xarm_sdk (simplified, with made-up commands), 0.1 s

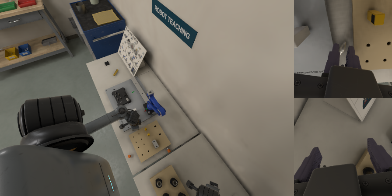R 395 -228 974, 33 -38 -86, -77 -64 0, 94. L 229 309 793, -1 0 -100, -28 -96 0, 17. Base. Head 61 61. Camera 191 57 1692, 23 42 -88, 88 -48 0
right.set_servo_cartesian([395.1, -227.7, 973.8, -179.7, -30.2, -50.3])
right.set_gripper_position(850)
left.set_servo_cartesian([229.4, 309.0, 792.9, 179.9, 0.4, -16.2])
left.set_gripper_position(156)
base.move(0.0, 0.0, 0.0)
head.move(61.2, 61.3)

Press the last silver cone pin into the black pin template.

right.set_servo_cartesian([395.3, -228.0, 973.9, -179.7, -30.2, -50.3])
left.set_servo_cartesian([229.3, 309.0, 781.8, 179.8, -0.1, -16.2])
base.move(0.0, 0.1, 0.0)
